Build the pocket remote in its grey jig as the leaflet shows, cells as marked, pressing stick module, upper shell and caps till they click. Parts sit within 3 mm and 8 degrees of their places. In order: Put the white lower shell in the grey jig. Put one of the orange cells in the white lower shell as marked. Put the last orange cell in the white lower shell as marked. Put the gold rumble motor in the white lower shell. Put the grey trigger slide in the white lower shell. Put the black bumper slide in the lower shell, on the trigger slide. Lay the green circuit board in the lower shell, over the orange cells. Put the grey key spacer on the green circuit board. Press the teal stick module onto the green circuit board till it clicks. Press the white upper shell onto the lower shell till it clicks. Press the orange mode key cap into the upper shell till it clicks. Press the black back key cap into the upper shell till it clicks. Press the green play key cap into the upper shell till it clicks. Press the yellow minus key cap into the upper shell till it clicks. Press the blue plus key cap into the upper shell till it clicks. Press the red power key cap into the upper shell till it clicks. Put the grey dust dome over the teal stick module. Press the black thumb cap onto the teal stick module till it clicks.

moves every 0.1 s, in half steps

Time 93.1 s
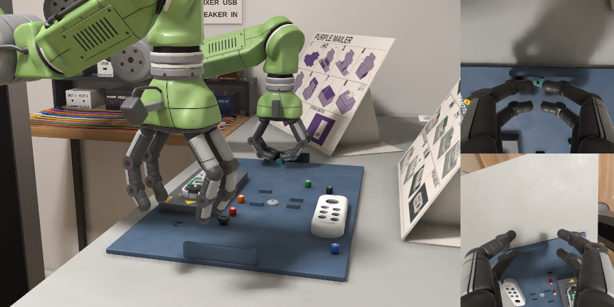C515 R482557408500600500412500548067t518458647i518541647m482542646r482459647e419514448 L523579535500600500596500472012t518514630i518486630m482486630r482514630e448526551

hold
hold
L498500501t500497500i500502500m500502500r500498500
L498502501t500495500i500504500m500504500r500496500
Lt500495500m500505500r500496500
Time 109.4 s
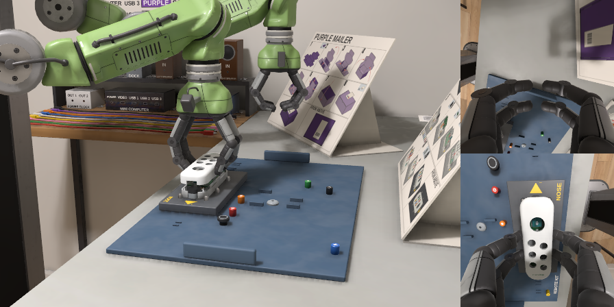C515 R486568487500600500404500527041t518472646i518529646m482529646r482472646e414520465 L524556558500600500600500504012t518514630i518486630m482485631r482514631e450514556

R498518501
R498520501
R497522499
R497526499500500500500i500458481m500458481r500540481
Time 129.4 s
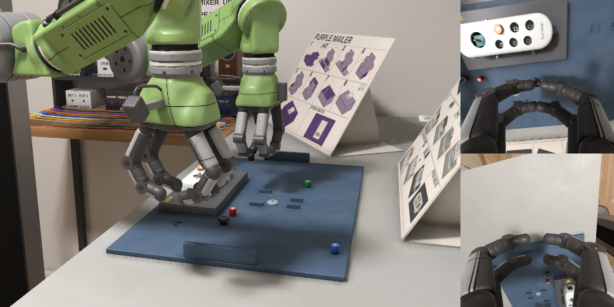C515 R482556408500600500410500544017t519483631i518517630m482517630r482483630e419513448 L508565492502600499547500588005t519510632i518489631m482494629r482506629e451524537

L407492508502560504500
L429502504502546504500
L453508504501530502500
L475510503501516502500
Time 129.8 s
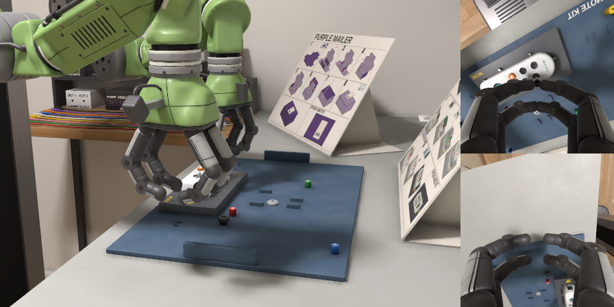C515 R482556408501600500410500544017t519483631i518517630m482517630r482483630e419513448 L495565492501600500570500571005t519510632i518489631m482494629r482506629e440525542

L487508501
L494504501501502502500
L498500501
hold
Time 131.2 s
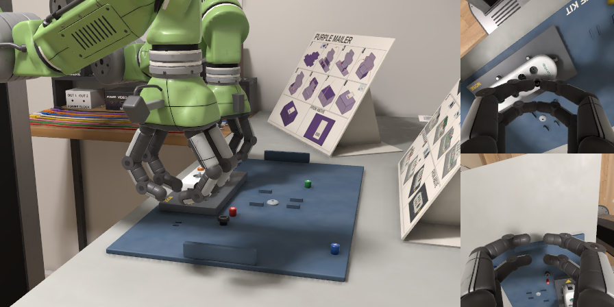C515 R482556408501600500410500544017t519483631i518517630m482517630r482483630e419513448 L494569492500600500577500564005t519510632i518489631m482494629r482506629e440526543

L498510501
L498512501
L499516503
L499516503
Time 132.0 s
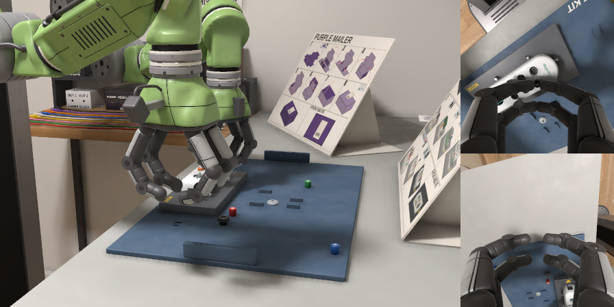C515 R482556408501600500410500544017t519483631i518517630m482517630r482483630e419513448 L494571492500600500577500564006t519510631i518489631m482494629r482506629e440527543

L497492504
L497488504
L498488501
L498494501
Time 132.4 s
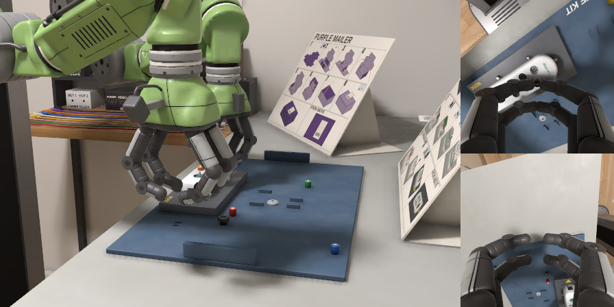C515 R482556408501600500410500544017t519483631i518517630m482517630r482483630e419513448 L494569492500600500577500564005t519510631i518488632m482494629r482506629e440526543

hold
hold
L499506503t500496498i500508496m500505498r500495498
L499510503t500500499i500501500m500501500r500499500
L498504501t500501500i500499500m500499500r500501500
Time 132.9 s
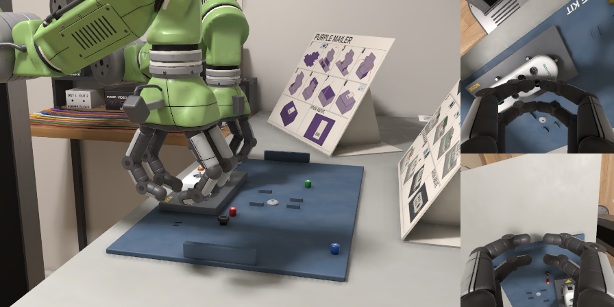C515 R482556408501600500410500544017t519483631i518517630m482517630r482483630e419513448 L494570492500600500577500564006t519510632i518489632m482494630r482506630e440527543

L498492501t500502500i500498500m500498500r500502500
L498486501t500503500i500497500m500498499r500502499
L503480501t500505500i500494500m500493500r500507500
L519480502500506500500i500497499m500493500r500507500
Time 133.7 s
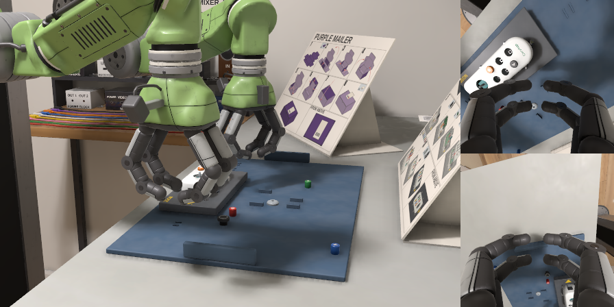C515 R482556408501600500410501544017t519483631i518517630m482517630r482483630e419513448 L508566492500600500585500553016t519516630i518484631m482485630r482515630e449522538

L596514502499530498500
L594518503499528498500
L585520502499526498500
L564520501498520496500
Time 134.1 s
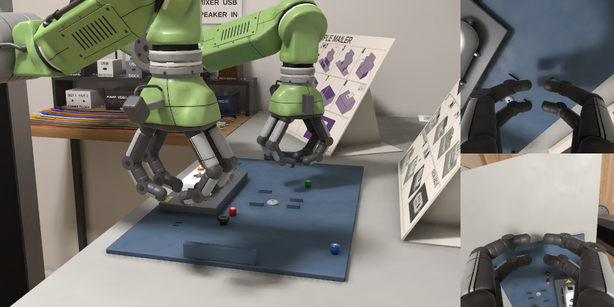C515 R482556408501600500410501544017t519483631i518517630m482517630r482483630e419513448 L528570492499600501594501534016t519516630i518484631m482485630r482515630e464518532

L540516501498512496500
L521512501498506496500
L507506501
L499502503499502498500
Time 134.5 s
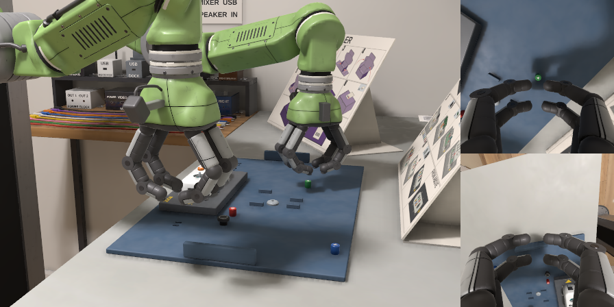C515 R482556408501600500410500544017t519483631i518517630m482517630r482483630e418513448 L534573492500600500596500528016t519516630i518484631m482485630r482515630e468518531

L499500503
hold
hold
hold
hold
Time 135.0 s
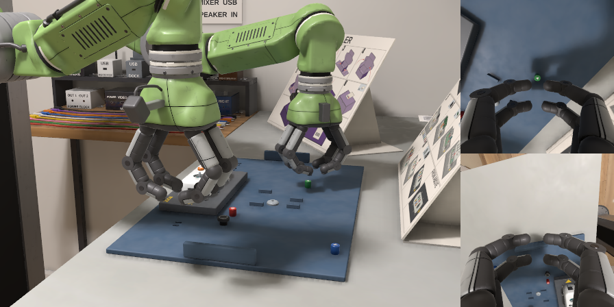C515 R482556408501600500410500544017t519483631i518517630m482517630r482483630e419513448 L535573492500600500596500528016t519516630i518484631m482485630r482515630e468518531

hold
L498508501
L497520499
L497524499
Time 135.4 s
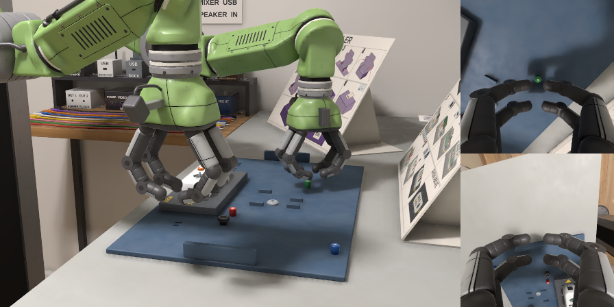C515 R482556408501600500410500544017t519483631i518517630m482517630r482483630e419513448 L534576492500600500596500528016t519516630i518484631m482485630r482515630e468518531

L498522501
L499512503
hold
L498502501
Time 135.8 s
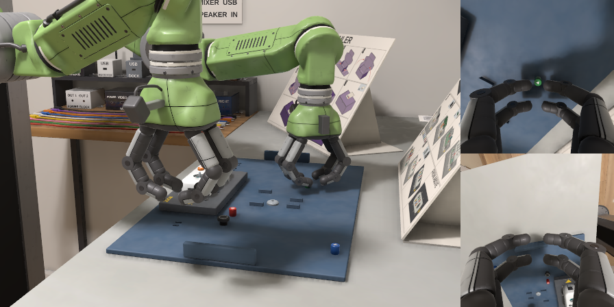C515 R482556408501600500410500544017t519483631i518517630m482517630r482483630e419513448 L534579492500600500596500528016t519516630i518484631m482485630r482515630e468519531

L498504501
hold
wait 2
L499500503t500494500i500505500m500505500r500495500
L499502503
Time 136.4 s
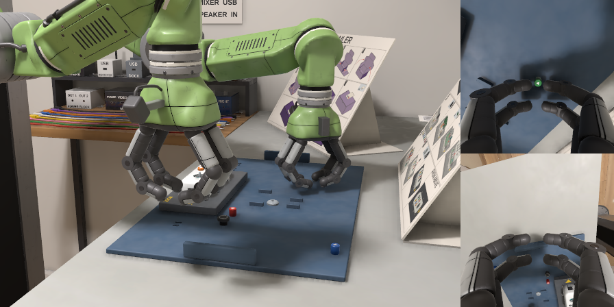C515 R482556408501600500410500544017t519483631i518517630m482517630r482483630e419513448 L534579492500600500596500528013t519515630i518485631m482485631r482514630e468520531

Li500505500m500505500r500495500
Lt500497500i500505500m500505500r500495500
Lt500502500i500501499m500505500r500495500
Li500500499m500505500r500495500
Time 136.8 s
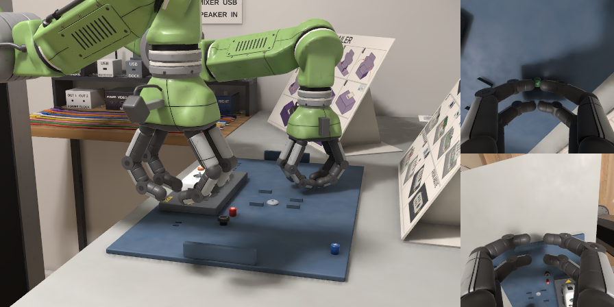C515 R482556408501600500410500544017t519483631i518517630m482517630r482483630e419513448 L535580492500600500596500528006t519511631i518489631m482492631r482508630e468520531

Lt500499499i500504498m500501499r500499499
Lt500494497i500508496m500505496r500495496
Lt500492496i500512494m500509493r500491493
Lt500491495i500513493m500510494r500491494
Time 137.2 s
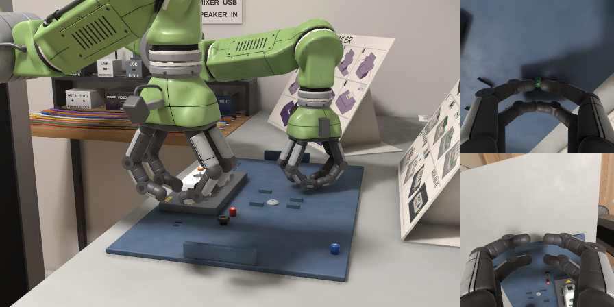C515 R482556408501600500410500544017t519483631i518517630m482517630r482483630e419513448 L535580492500600500596500528006t519511631i518489631m482494629r482506629e468520531

L497494504r500491495
L496488502
L489476501500502500500
L475464498500506500500
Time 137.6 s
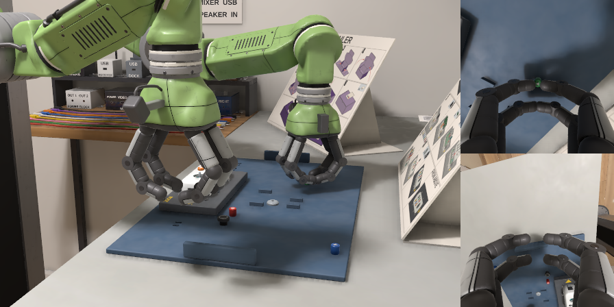C515 R482556408501600500410500544017t519483631i518517630m482517630r482483630e419513448 L534577492500600500596500527006t519511631i518489631m482494629r482506629e467519532

L449460495500512500500
L425462491500518500500
L413468488501520502500
L408472488501520502500
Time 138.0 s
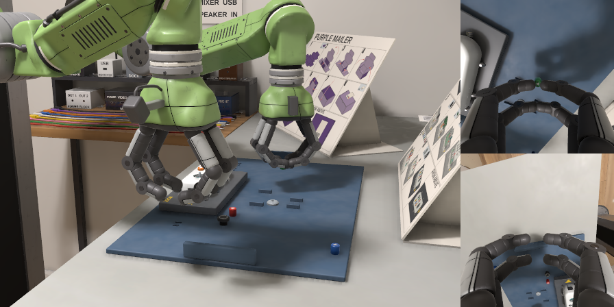C515 R482556408500600500410500544017t519483631i518517630m482517630r482483630e419513448 L522570491501600500598499518006t519511631i518489631m482494629r482506629e457521534

L409476489501522502500
L409478489501522502500
L408482488501522502500
L411490489501522502500
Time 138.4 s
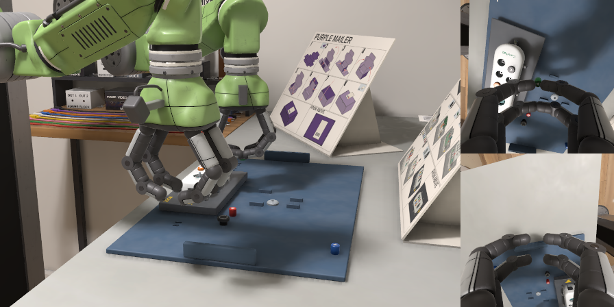C515 R482556408500600500410500544017t519483631i518517630m482517630r482483630e419513448 L500564487501600500600499500006t519511631i518489631m482494629r482506629e445521538

L430500491501518502500
L454508495501512502500
L475510498
L489508501
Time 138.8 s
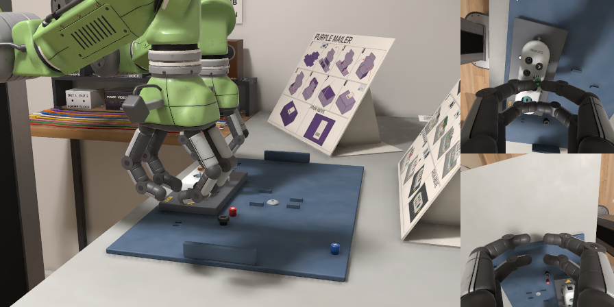C515 R482556408501600500410500544017t519483631i518517630m482517630r482483630e419513448 L489565486501600500600499491006t519511631i518489631m482494629r482506629e439522541

L496504500499500503500
hold
hold
hold
hold
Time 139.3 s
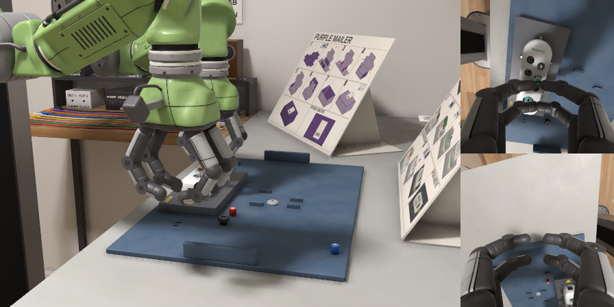C515 R482556408501600500410500544017t519483631i518517630m482517630r482483630e419513448 L489566486500600500600500491006t519511631i518489631m482494629r482506629e439522541

hold
hold
L497504504500510500500
L497510504500518500500
L497514504500514500500
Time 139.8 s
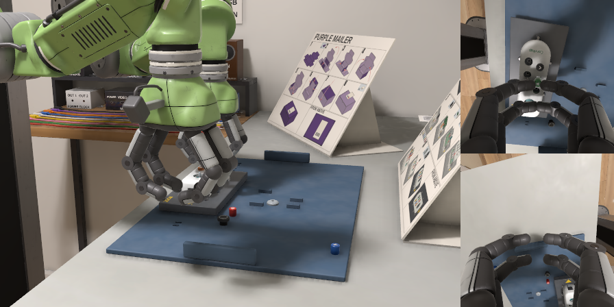C515 R482556408501600500410500544017t519483631i518517630m482517630r482483630e419513448 L489568486500600500598500483006t519511631i518489631m482494629r482506629e439523542

L499514503
L499512503
L498510501
L498510501
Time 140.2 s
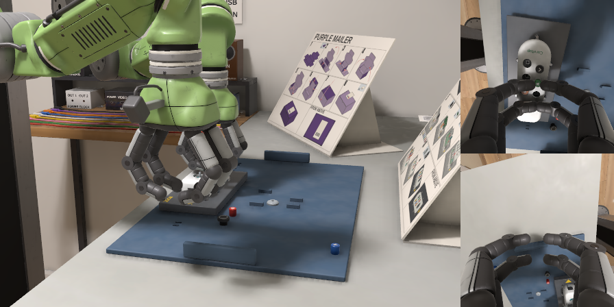C515 R482556408501600500410500544017t519483631i518517630m482517630r482483630e419513448 L489570486500600500598500482006t519511631i518489631m482494629r482506629e438524542

L499512503
L499516503
L499518503
hold
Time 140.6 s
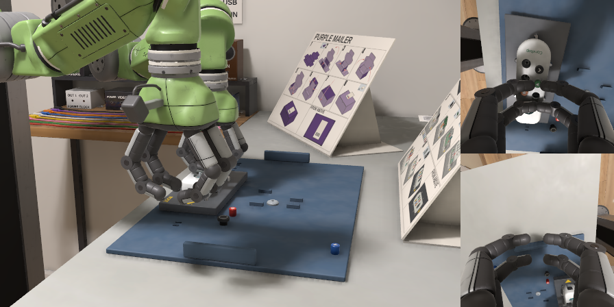C515 R482556408501600500410501544017t519483631i518517630m482517630r482483630e419513448 L489571486500600500598500482006t519511630i518489630m482494629r482506629e439525542

L497512504
L497506504
L497498504
L497492504
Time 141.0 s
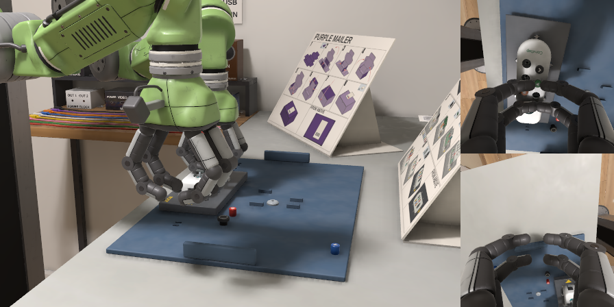C515 R482556408501600500410500544017t519483631i518517630m482517630r482483630e419513448 L489571486500600500598500482006t519511630i518489630m482494629r482506629e439524542

L497488504
L498488501
hold
hold
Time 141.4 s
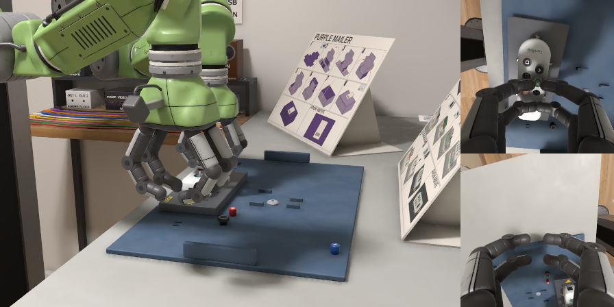C515 R482556408501600500410501544017t519483631i518517630m482517630r482483630e419513448 L489569486500600500598500482006t519511631i518489631m482494629r482506629e439524542

hold
L499506503t500496498i500507496m500505498r500495498
L499510503t500500499i500501500m500501500r500499500
L499504503t500501500i500499500m500499500r500501500
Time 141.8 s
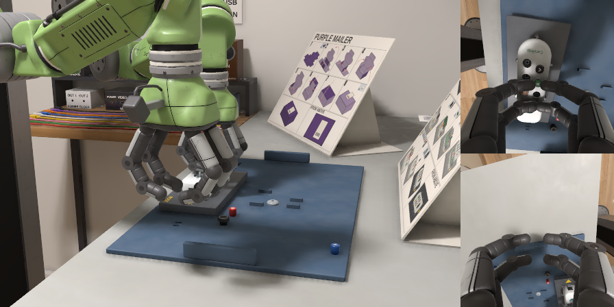C515 R482556408501600500410500544017t519483631i518517630m482517630r482483630e419513448 L489570486500600500598500482006t519512631i518489631m482494630r482506630e438524542

L498494501t500502500i500498500m500498500r500502500
L498486501t500503500i500497500m500498499r500502499
L498480505t500505500i500494500m500493500r500507500
L499476522t500503500i500496500m500493501r500507501
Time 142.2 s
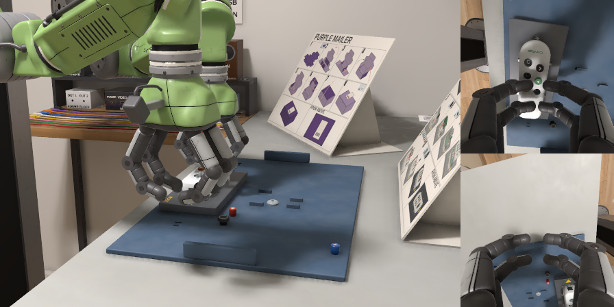C515 R482556408501600500410500544017t519483631i518517630m482517630r482483630e419513448 L489567487500600500598500482014t519516631i518485631m482489630r482511630e438523542

Re502502499 L502476543500502500500m500494501r500506501e486482522
L503482567
L503492582500504500500i500500499
L505500591t500499500
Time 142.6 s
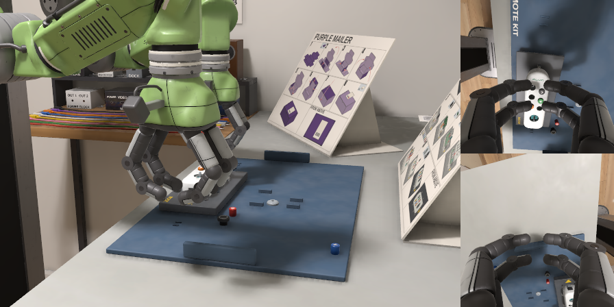C515 R482556408501600500410500544017t519483631i518517630m482517630r482483630e419513448 L490564502500600499598500480016t519516631i518484631m482485631r482515630e434521549

L506506592502504499500
L505514591502504499500
L504520589502504499500
L505524586502504499500
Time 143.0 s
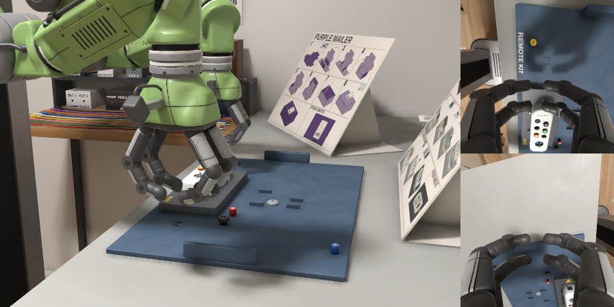C515 R482556409501600500410500544017t519483631i518517630m482517630r482483630e419513448 L491567519500600499597500477015t519515631i518484630m482485631r482515630e425521556

L504528584502504499500
L503526567
L502520543502502499500
L499514522
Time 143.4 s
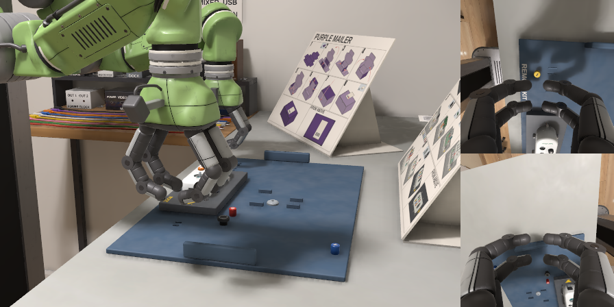C515 R482556409501600500410500544017t519483631i518517630m482517630r482483630e419513448 L492572533500600499597500475015t519515631i518484630m482485631r482515630e420522558

L500506509
L499502503
hold
hold
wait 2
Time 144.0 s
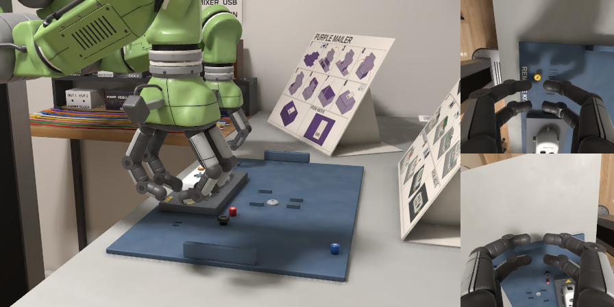C515 R482556409501600500410500544017t519483631i518517630m482517630r482483630e419513448 L492573534500600500597500475015t519515631i518484630m482485631r482515630e419522558

hold
hold
L498510501
L499522503
L499526503
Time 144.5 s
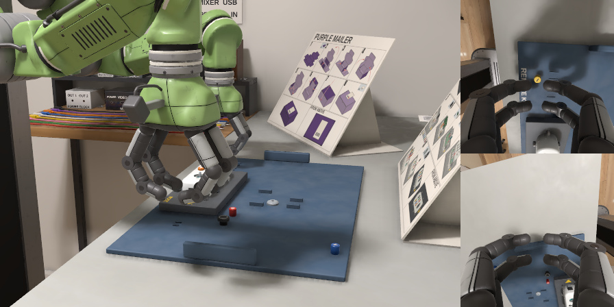C515 R482556408501600500410500544017t519483631i518517630m482517630r482483630e419513448 L492576534500600500597500475015t519515631i518484630m482485631r482515630e419523558

L498522501
L498512501500500500500
L498506501
L498502501
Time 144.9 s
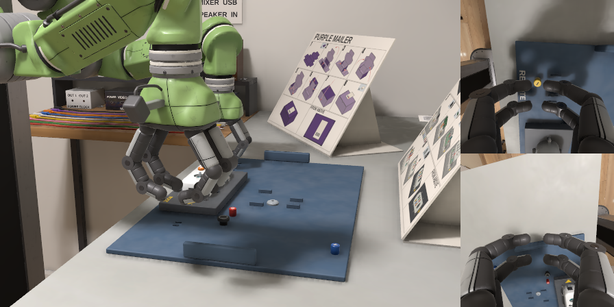C515 R482556408501600500410500544017t519483631i518517630m482517630r482483630e419513448 L492579534500600500597500475015t519515631i518484630m482485631r482515630e419525558

L498504501
hold
L498500501
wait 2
L498500501t500495500i500505500m500505500r500495500
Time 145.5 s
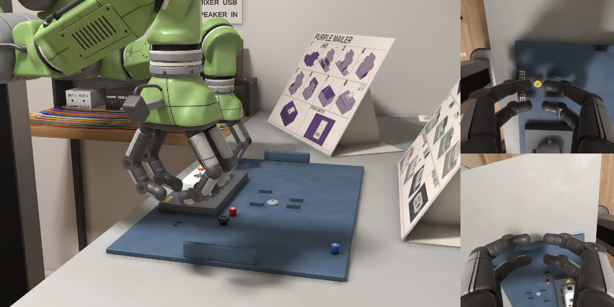C515 R482556408501600500410500544017t519483631i518517630m482517630r482483630e419513448 L492579534500600500597500475015t519515631i518484630m482485631r482515630e419525558

L498502501
Lt500495500i500505500m500505500r500495500
L498500501t500496500i500505500m500505500r500495500
Lt500501500i500501500m500505500r500495500
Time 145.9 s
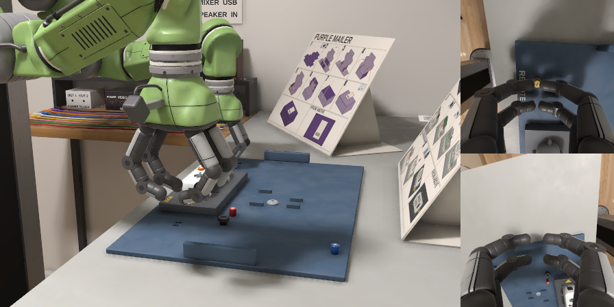C515 R482556408501600500410500544017t519483631i518517630m482517630r482483630e419513448 L492580534500600500597500475006t519510632i518488631m482491631r482509631e419525558

Lt500502499i500500499m500505500r500495500
Lt500498498i500503498m500502499r500499499
Lt500495498i500506497m500504497r500496497
hold
Lt500495498i500508497m500504497r500495497
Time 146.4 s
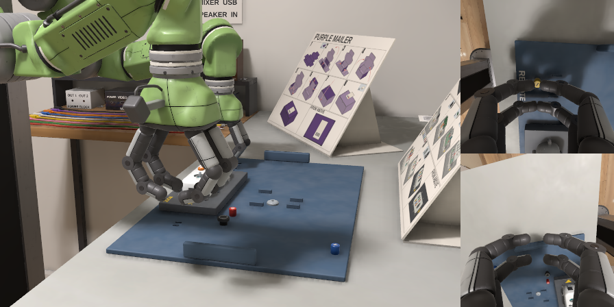C515 R482556408501600500410500544017t519483631i518517630m482517630r482483630e419513448 L492580534500600500597500475006t519511631i518488631m482494630r482506630e419525558

L498496501t500495497i500509496m500505497r500495497
L497488499500502500500i500510495m500506496r500494496
L496474491500508500500t500494496i500510494
L493462479500518500500t500493496i500511494m500507496r500493496
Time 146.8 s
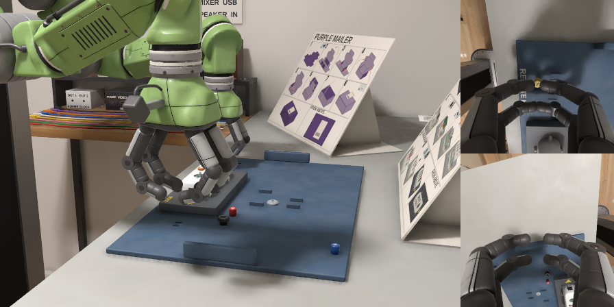C515 R482556409501600500410500544017t519483631i518517630m482517630r482483630e419513448 L492577533500600500596500472006t519511631i518489631m482494629r482506629e419524558

L486456451500542500500
L480452423500566500500t500492495i500513492m500509495r500491495
L475456408500578500500
L476462405500580500500
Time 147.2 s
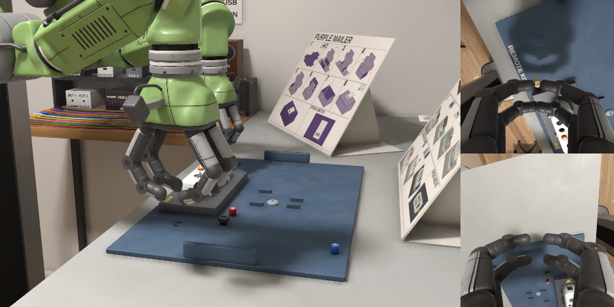C515 R482556409501600500410500544017t519483631i518517630m482517630r482483630e419513448 L488568518501600501576500435006t519511631i518489631m482494629r482506629e423519557

L476474410498578501500
L476486416498572501500
L483498435498554501500
L489508457498536501500
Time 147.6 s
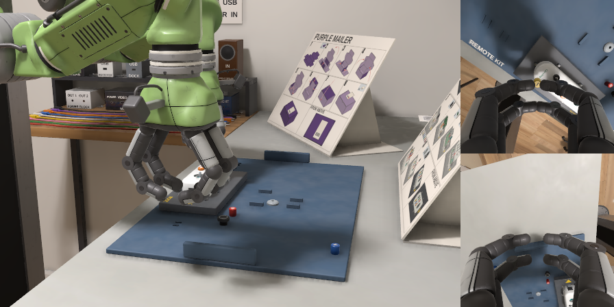C515 R482556408501600500410500544017t519483631i518517630m482517630r482483630e419513448 L483564501501600501534501406006t519511631i518489631m482494629r482506629e429516553

L492510477498520501500
L497508493498508501500
hold
hold
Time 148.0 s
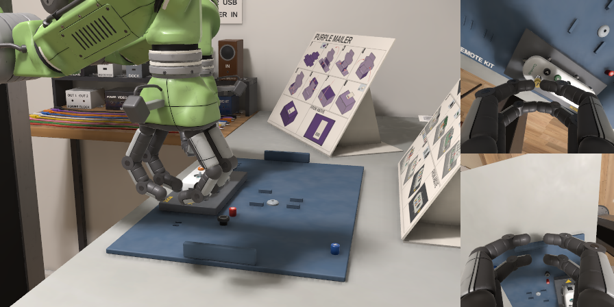C515 R482556408501600500410501544017t519483631i518517630m482517630r482483630e419513448 L483566498500600501525501403006t519511631i518489631m482494629r482506629e430517552

hold
hold
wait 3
L498504501
L500510500
